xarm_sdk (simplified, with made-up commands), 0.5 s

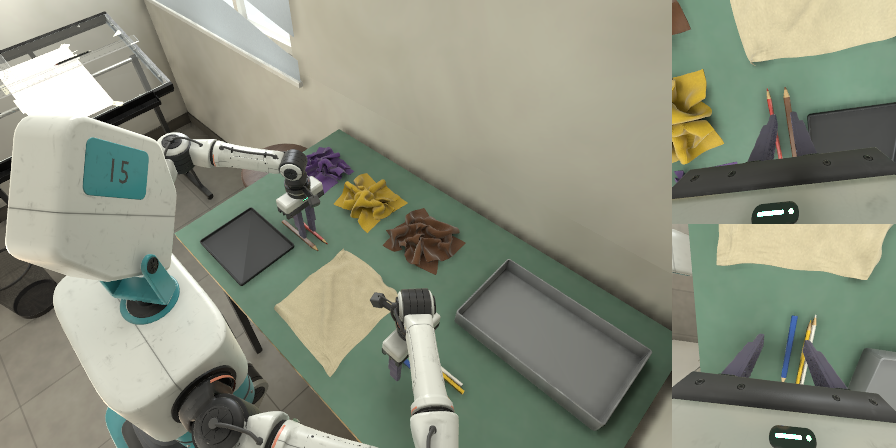R 422 -298 53, 0 0 -100, 100 1 0, 73. L 516 178 47, 1 0 -100, -100 -1 -1, 25. Base. Camera 82 -532 1025, 40 52 -76, 74 -67 -7
right.set_servo_cartesian([421.6, -298.2, 53.1, -179.9, -0.2, 90.6])
right.set_gripper_position(487)
left.set_servo_cartesian([516.3, 177.6, 47.0, -179.5, -0.2, -89.7])
left.set_gripper_position(168)
base.move(0.0, 0.0, 0.0)

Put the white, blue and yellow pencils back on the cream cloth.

right.set_servo_cartesian([458.5, -330.7, 54.1, -180.2, 0.1, 90.6])
right.set_gripper_position(506)
left.set_servo_cartesian([506.9, 207.8, 47.5, -179.9, 0.2, -89.7])
left.set_gripper_position(188)
base.move(-0.1, 0.0, 0.0)
